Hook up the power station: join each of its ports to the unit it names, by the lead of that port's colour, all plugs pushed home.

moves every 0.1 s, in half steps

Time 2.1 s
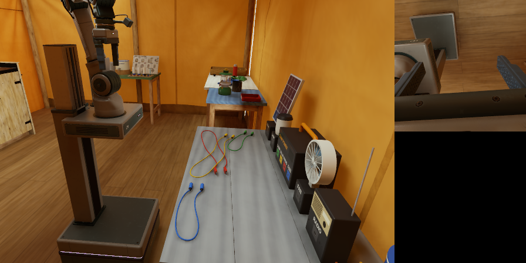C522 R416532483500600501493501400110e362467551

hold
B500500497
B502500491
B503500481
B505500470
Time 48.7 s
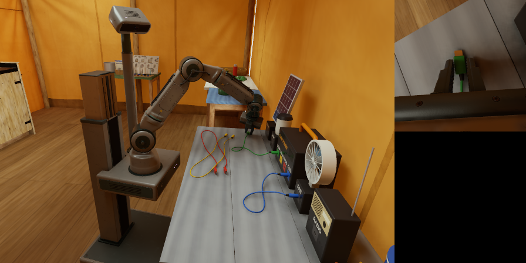C522 R571626562506586550590518459019e491536518

hold
R498502499494498488497
R497504498489498479496
R496504499488500476500e467482513
R500506500492500481500
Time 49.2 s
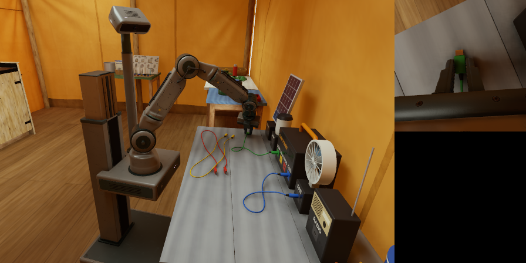C522 R571627562517588544591503459017e487533519

R501504498496500489500
R500504500498500496496
R500504500500500500509
hold
hold
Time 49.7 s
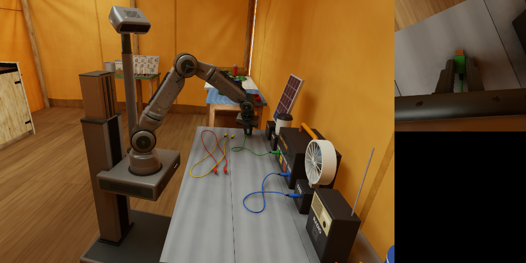C522 R571627562520588544591500459017e485532520

hold
R501474498500506500490
R502448497500514500500
R504436485500524500500
R505448471500532500500
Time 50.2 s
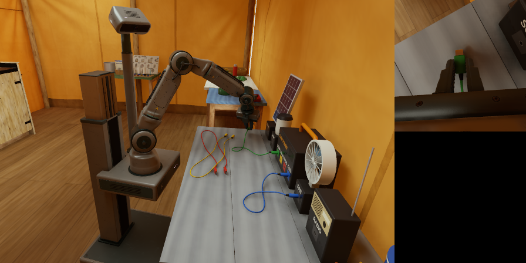C522 R571618560525588541586500449016e480530520

R507468458501538498500
R505484451502540497500
R506498449503540500500
R506500446503540500500
R506498446501540498500
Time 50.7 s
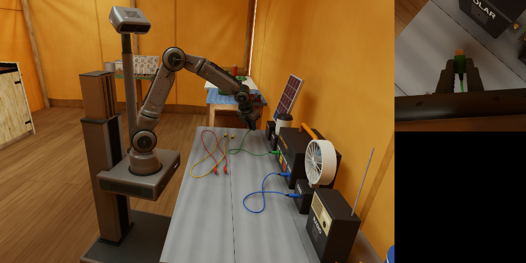C522 R573615547539587532562501422016e473526519

R505498448501540496500
R505498448501540496500
R506500446501540498500
R504500445501540498500
R506500446500540497500
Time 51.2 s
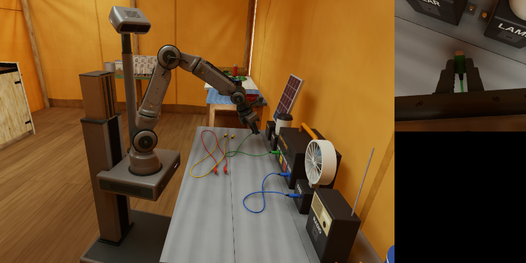C522 R574615533550585516531500405016e468524519

R503498447501540496500
R505500448501540496500
R513506450500538497500
R522516454498538499500
R533524470498530499500
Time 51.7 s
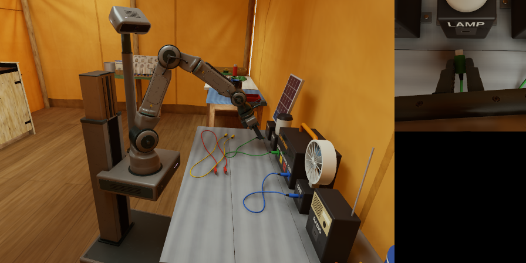C522 R578617521554584498497500400016e468525523

R535526484498522499500
R525518494
R510506497500504500500
hold
hold
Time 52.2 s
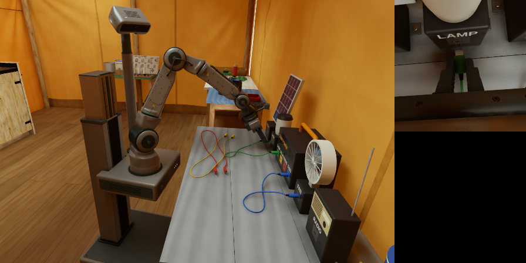C522 R582619520554584494490500401016e474528527

R508498499501500498500
R515496497502500497500
R518498496
R514500498
R513500500
